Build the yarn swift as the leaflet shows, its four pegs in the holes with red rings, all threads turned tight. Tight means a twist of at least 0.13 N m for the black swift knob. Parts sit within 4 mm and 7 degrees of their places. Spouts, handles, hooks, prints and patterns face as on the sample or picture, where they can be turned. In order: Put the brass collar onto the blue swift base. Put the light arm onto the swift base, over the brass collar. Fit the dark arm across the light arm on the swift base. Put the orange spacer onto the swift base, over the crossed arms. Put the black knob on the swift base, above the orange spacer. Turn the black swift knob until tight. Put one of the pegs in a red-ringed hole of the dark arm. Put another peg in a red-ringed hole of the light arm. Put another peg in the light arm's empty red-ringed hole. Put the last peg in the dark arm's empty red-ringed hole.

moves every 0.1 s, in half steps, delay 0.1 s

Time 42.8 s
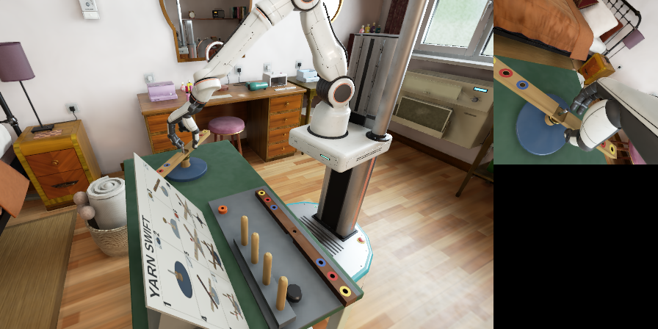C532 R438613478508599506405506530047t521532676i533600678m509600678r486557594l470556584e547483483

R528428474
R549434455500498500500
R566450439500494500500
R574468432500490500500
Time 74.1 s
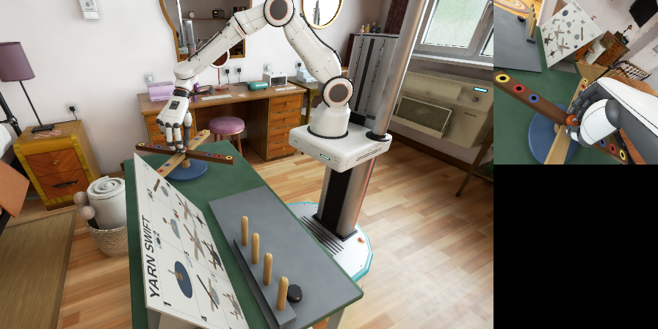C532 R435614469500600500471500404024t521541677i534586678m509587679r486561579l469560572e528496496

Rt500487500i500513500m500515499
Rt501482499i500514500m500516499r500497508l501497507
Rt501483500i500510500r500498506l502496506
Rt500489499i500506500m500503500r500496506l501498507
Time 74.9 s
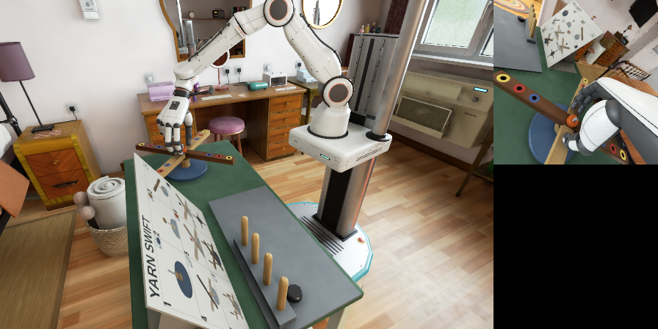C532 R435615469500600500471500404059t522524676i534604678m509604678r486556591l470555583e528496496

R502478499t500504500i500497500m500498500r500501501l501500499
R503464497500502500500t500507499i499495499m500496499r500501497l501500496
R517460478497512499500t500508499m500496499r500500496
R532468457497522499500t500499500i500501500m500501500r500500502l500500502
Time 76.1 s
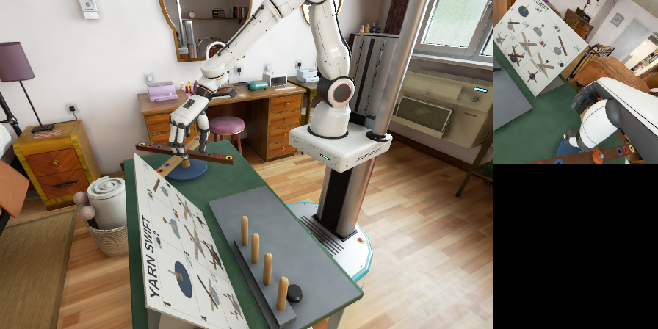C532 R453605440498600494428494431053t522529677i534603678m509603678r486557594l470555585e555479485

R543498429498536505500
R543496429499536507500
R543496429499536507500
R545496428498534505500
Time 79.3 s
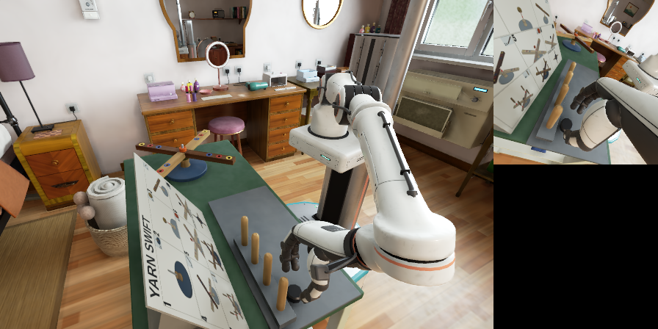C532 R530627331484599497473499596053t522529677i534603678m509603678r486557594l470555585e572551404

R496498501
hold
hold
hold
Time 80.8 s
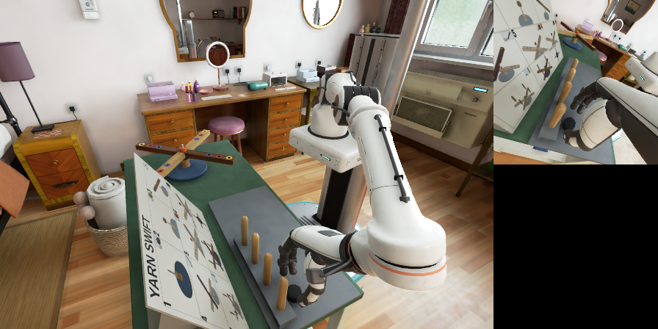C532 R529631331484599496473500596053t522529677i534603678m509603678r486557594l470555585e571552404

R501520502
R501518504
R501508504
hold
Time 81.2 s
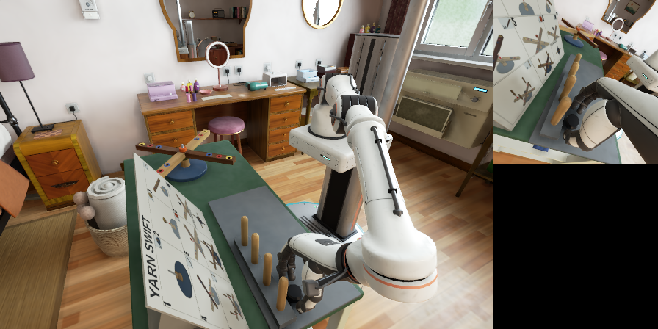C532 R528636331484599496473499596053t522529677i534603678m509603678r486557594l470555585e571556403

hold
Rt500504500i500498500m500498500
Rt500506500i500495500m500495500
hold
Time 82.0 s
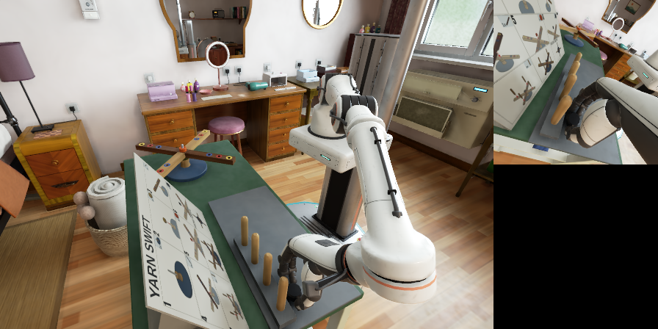C532 R528636331484599496473500596034t521539677i534594678m508594678r486557594l470555585e571556403

Rt500505500i500495500m500495500
Rt500500499i500495500m501500500
Rt501507498i499498499m500498499r499500499l500500499
Rt501514496i499496498m500495497r499500496l501500496
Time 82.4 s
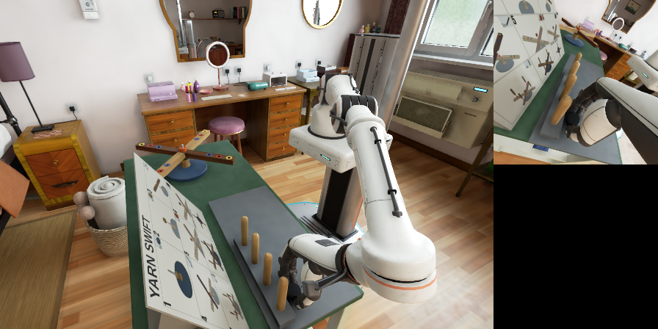C532 R528636331484599496473500596032t521539677i534591678m509593678r486557594l470555585e571556403

Rm500495498r500500496
Ri499495499r500500496l501501496
Rr500500496l501501496
Rm500494498r500500496
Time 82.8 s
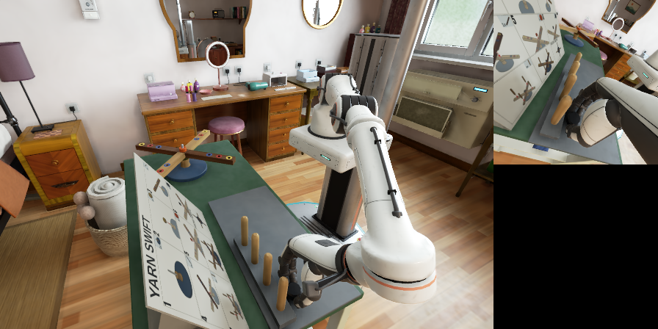C532 R528636331484599496473500596029t522542676i534592678m509593678r486557588l470556579e571556403

Ri499494498r500501496l500501497
Rr500501496l500501497
R501494504t501513497r500501496l500501497
R500478504r500501496l500501497
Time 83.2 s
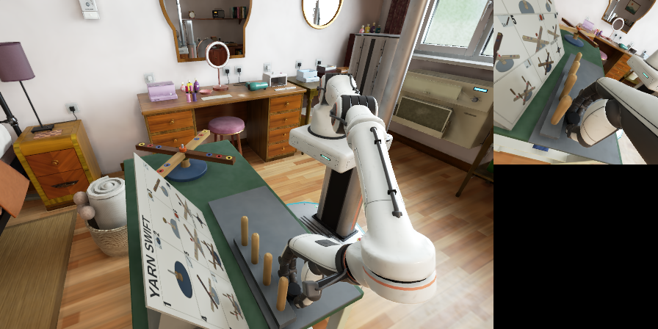C532 R528636331484599496473500596029t522542676i534592678m509593678r486558584l470558576e571556403

R500462506
R498448516r499502498l500501498
R497444529500502500500
R497442540
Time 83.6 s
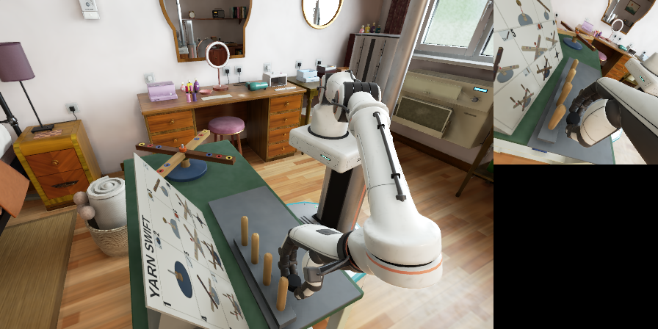C532 R528628332484599496473500596029t522542676i534592678m509593678r486559580l469559573e571548404

R493448552t501515496i499493498m499492497r500502499
R489452565502500499500t501516496i499492498
R484456579502498499500
R480458590502496499500
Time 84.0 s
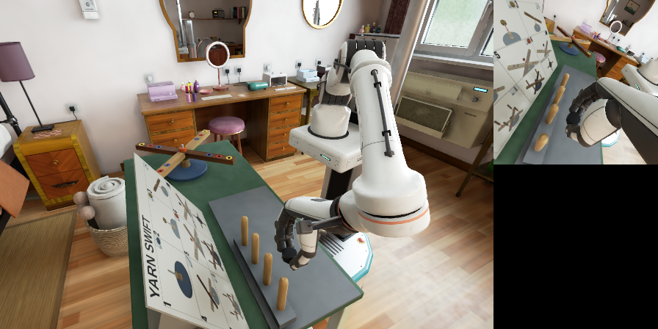C532 R526618344484599495473500596029t522542676i534592677m508592677r486561579l469559572e571525411

R475462598502494499500
R471466600503494501500
R467470601503492501500
R465474600503490501500
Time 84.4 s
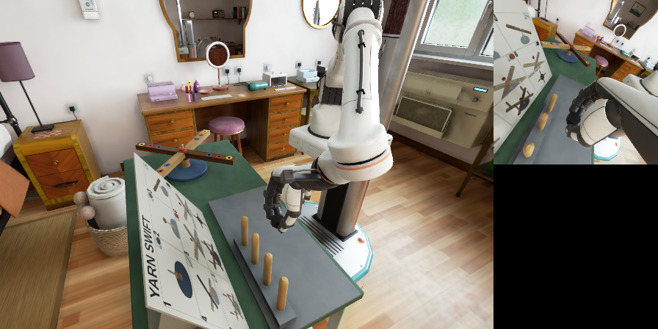C532 R520610364484599493468501595029t522542676i534592677m508592677r486561579l469559572e570503426

R462476599504490500500
R460478598504490500500
R455482598503488501500
R452484595503488501500
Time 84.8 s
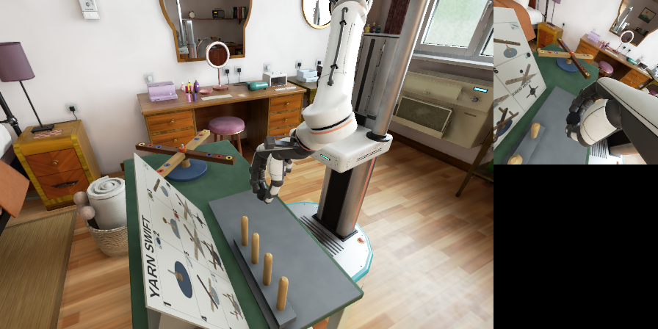C532 R512605385485599492460501592029t522542676i534592677m508592677r486561579l469559572e570489443

R450484595503490501500
R447484594503490501500
R445486593503490503500
R441488590503490503500
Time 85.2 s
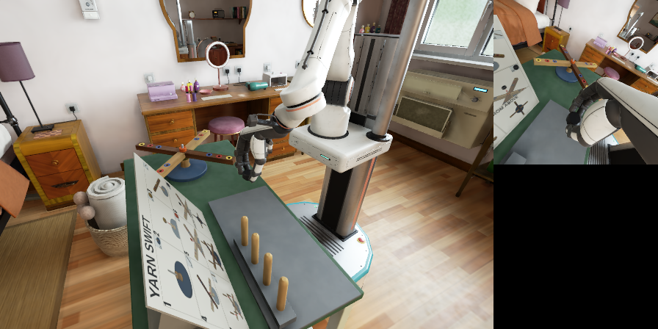C532 R499602408486599491451501587029t522542676i534592677m508592677r486561579l469559572e571480462

R439490589503488501500
R436490588503488501500
R434490587503490503500
R432490583501490504500
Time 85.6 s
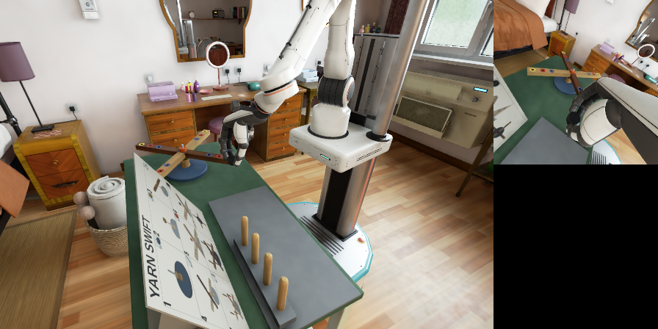C532 R486601427487599490443501582029t522542676i534592677m508592677r486561579l469559572e572476473

R429492582501490504500
R427494581503490503500
R423494578503490503500
R421494577501490504500
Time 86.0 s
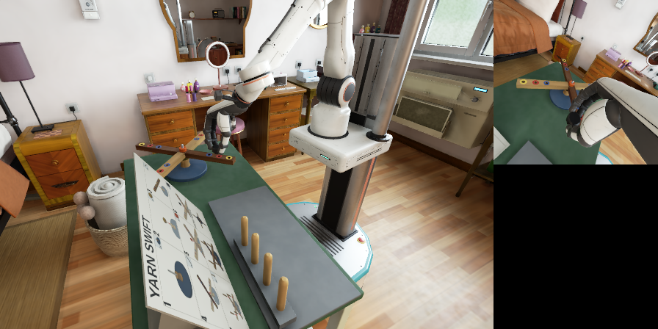C532 R473600442488599488437501578029t522542676i534592677m508592677r486561579l469559572e572475478

R418496576501492504500t500515496m500492497
R417498572503494503500
R416498566503496503500
R413500563
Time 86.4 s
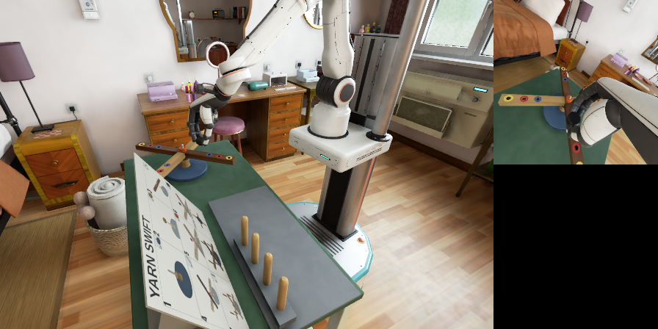C532 R456600457489599487433502574029t521542676i534592677m508592677r486561579l469559572e567476480

R420504553
R432506545
R444508533
R460512523
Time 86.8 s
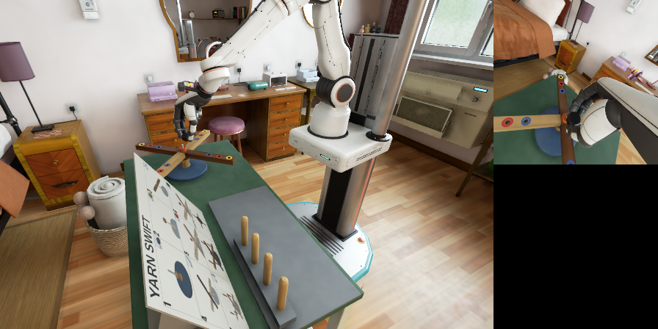C532 R440601468489599487432502573029t521542676i534592677m508592677r486561579l469559572e557479481

R477510512
R489504504
hold
hold
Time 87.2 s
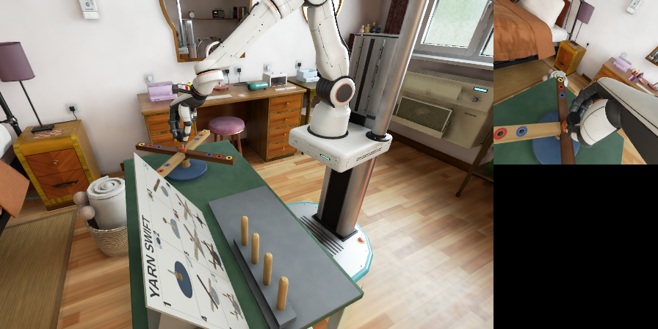C532 R435603470488599488432501574029t521542676i534592677m508592677r486561579l469559572e552481481

R503498501501500502500
hold
hold
hold
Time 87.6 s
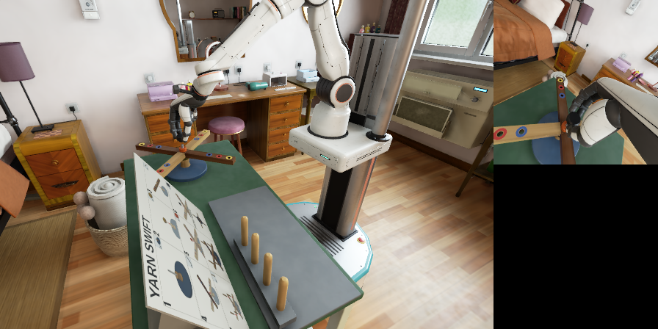C532 R435603470487598488432500574029t521542676i534592677m508592677r486561579l469559572e552481480

hold
hold
R502500499
hold
R502498499
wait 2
R501506497499500498500
R502514495
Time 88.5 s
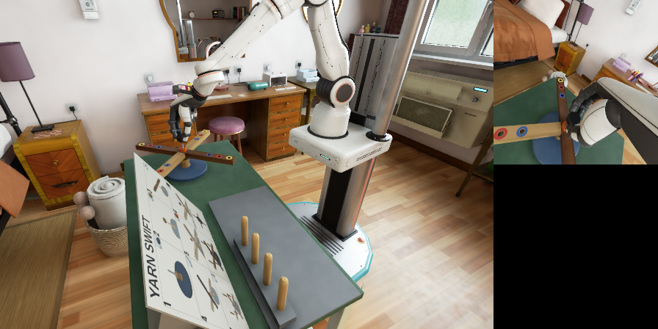C532 R435603470487598488432500574029t521542676i534592677m508592677r486561579l469559572e552481480

R503516497
R502512499
R502510499
R502510499
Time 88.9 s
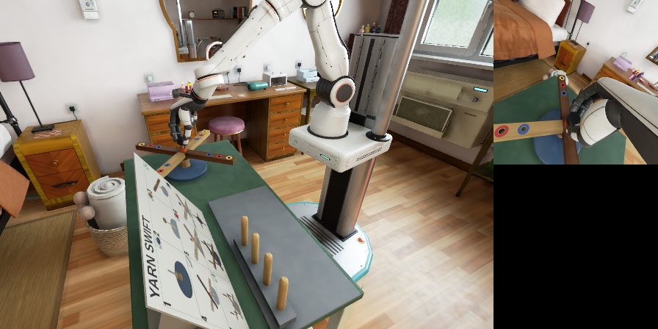C532 R436607469488599488432501574029t521542676i534592677m508592677r486561579l469559572e550482480

R503510501
R503510501
R503506501500506500500
R502502499499516498500
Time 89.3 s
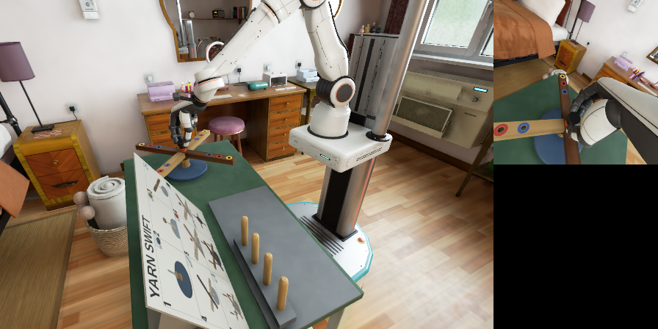C532 R435609469488599488432500574028t521542676i534592677m508592677r486561579l469559572e548483479

R502502499499524498500
R502502499500532500500
R504502499500534500500
R502502499499534498500
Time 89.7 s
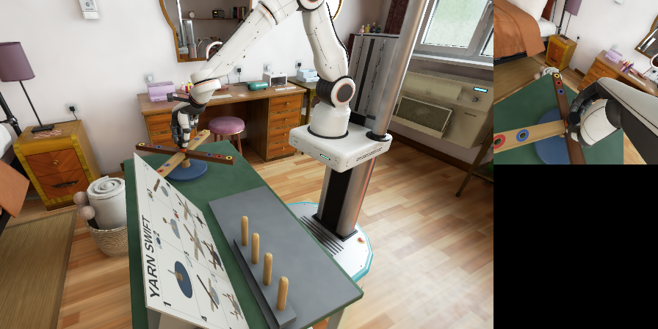C532 R435609469486599490446501584028t521542676i534591677m508592677r486561579l469559572e546485477

R502502499499536498500
R502500499500536500500
R502502499500534500500
R502502499499534498500
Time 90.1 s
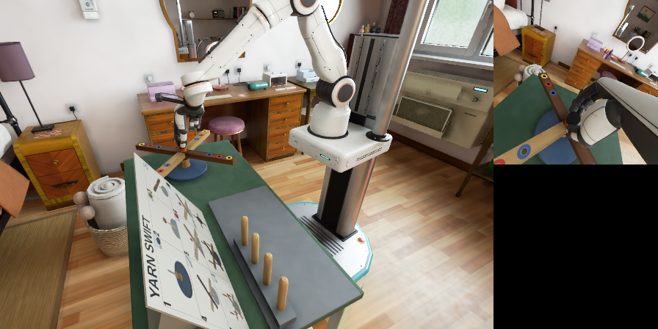C532 R435609469484599495473501596028t521542676i534591677m508592677r486561579l469559572e540489472

R502500499499536498500
R502502499500536500500
R502502499500534500500
R503500501497534499500
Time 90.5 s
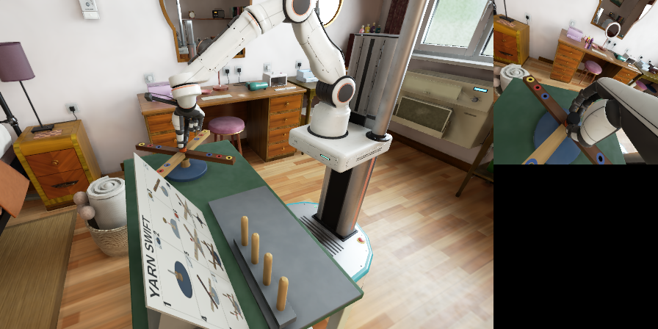C532 R435609469483599499495500600028t521542676i534591677m508592677r486561579l469559572e535493470

R503500501497534499500
R502502499500534500500
R502502499500528500500
R503500501500520500500
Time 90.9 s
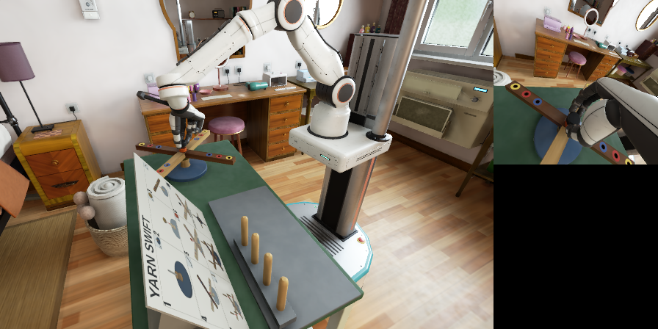C532 R435609469483599503521501598028t521542676i534591677m508592677r486561579l469559572e530499468

R503500501497510499500
R503502501497504499500
hold
R503500501500500500500
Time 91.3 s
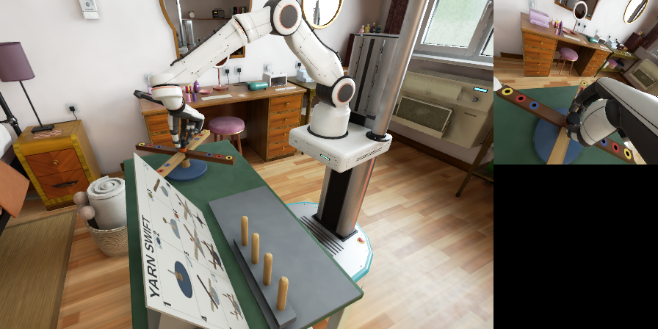C532 R435609469484599504530501595028t521542676i534591677m508592677r486561579l469559572e527501467

Rt501512497i499494498m500494498
Rt500504499i500498499m500498499
Rt500499500i500501500m500501500
Rt500499500i500501500m500501500
Rt500499500i500502500m500502500
Rt500498500i500503500m500503500
Rt500494500i500506500m500506500r500499502l500499502
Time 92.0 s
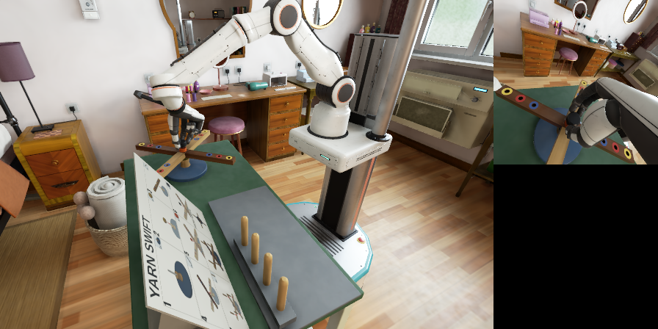C532 R435610469484599504530501595034t521539676i534594677m508595677r486561579l469559572e527501467

R501498502t500494500m500504501
Ri499503501r500497508l501497507
Rr500498505l501498505
Rr500496506l502497505
